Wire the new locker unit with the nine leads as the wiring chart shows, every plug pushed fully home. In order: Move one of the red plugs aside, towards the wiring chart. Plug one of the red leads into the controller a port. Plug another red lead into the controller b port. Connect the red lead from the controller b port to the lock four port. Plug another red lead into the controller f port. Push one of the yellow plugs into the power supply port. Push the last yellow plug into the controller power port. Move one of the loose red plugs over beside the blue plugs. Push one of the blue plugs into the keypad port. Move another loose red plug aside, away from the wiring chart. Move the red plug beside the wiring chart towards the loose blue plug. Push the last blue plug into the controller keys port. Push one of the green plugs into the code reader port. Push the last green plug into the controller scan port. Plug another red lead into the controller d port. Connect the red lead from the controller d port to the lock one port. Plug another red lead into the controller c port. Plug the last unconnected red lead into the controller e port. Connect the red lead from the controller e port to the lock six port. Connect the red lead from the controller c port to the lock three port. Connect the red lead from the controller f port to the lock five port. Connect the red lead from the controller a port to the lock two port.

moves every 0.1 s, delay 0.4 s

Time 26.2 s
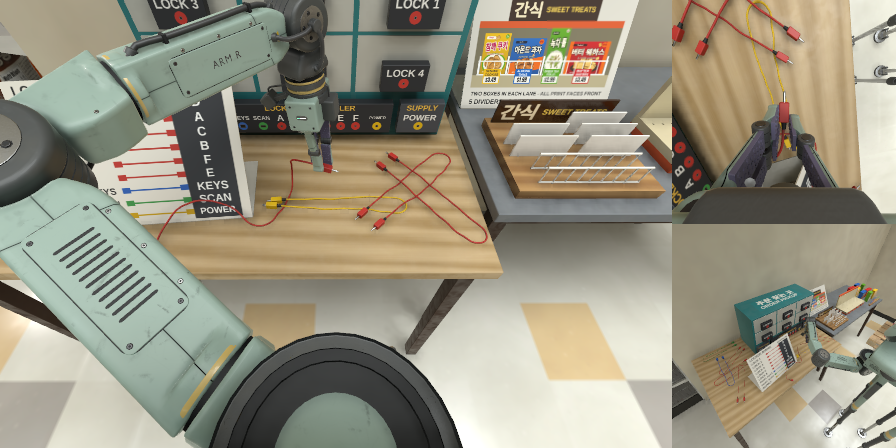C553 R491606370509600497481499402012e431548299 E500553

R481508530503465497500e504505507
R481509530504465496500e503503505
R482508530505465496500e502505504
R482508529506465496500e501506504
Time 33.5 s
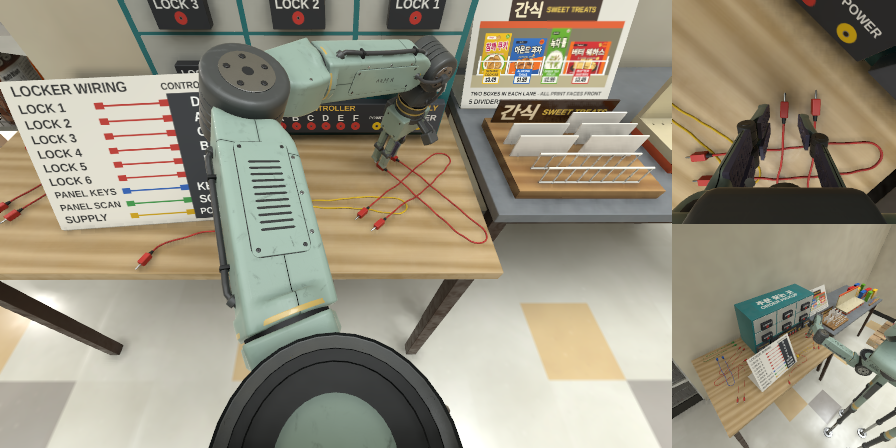C553 R532629399484597518576501565036e473552332 E500553

R500521500
R500516500500501500500e501506502
R501509500
hold
hold
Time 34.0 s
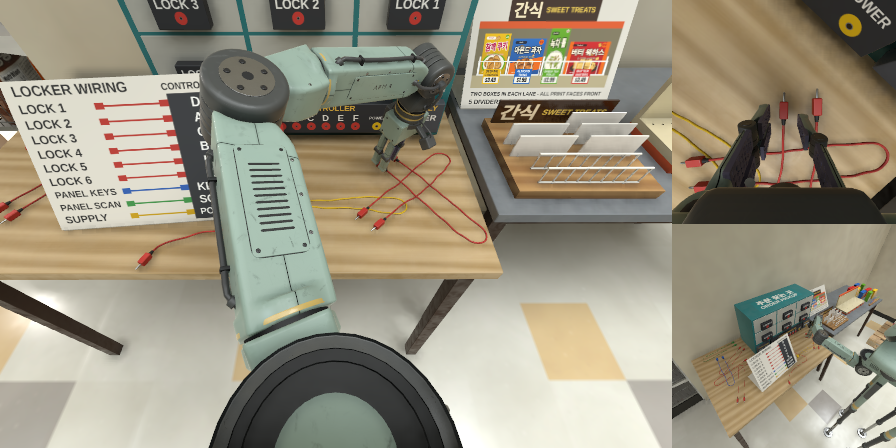C553 R532634399485597519578500562029e472556332 E500553

R499500500500500500479
hold
R500500500
hold
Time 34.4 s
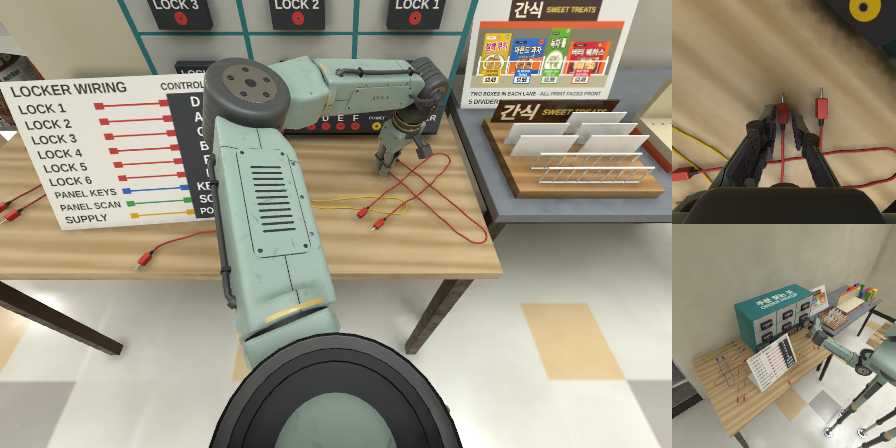C553 R532637400485597519578500562021e473557333 E500553

hold
hold
R500499500
R500495500
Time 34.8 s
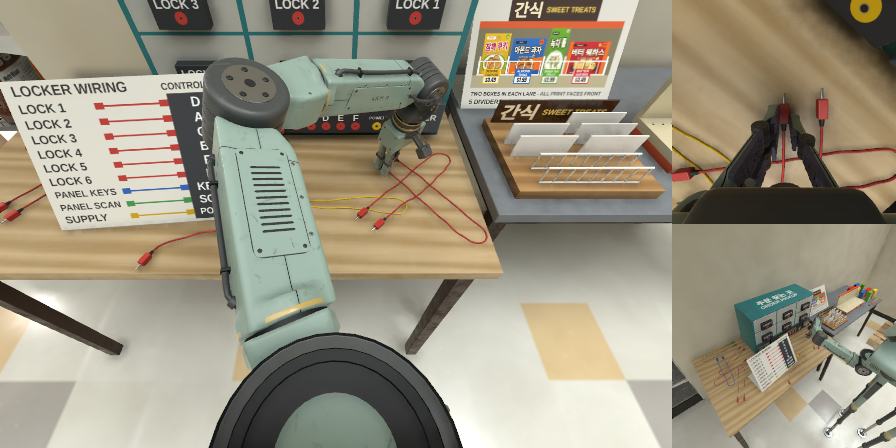C553 R532637400485597519578500562013e473557333 E500553

R500490500
R500484499
R500480500
R500486500
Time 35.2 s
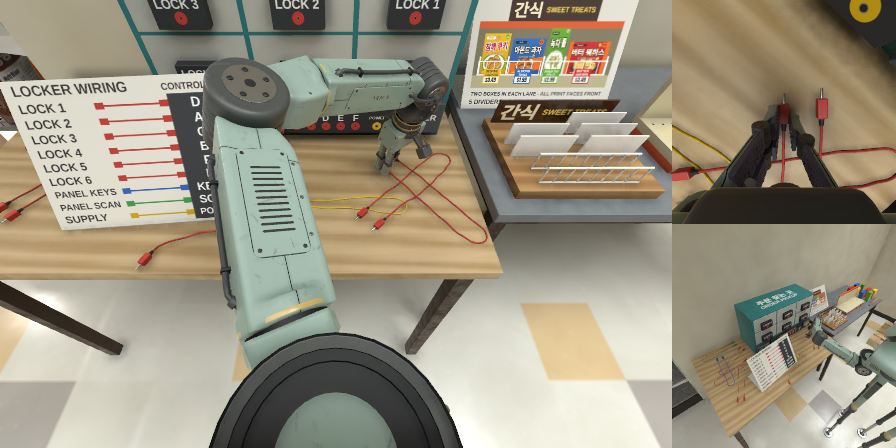C553 R532636400485597519578500562012e473556332 E500553

hold
hold
hold
R494493502500502500500e497494497
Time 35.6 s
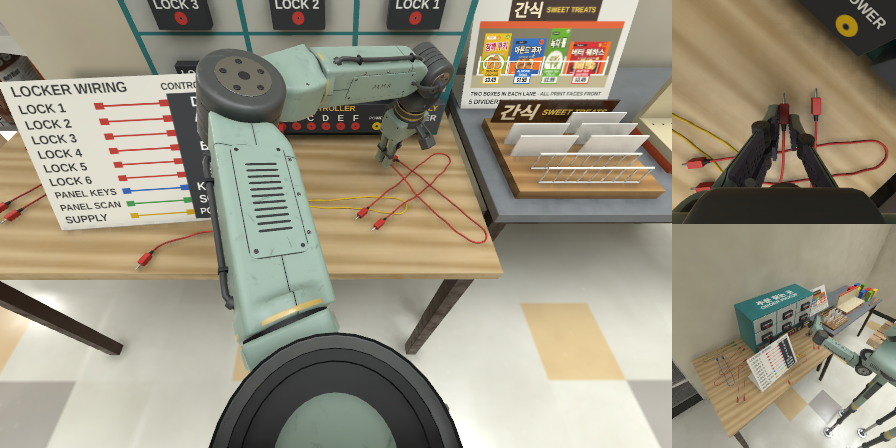C553 R532630400485597519578500562012e472554332 E500553

R486487504500504500500e491491494
R471486508500509500500e479494490
R457489511500513500500e469497486
R448491514500516499500e464500483
R447492515500517499500e467502483
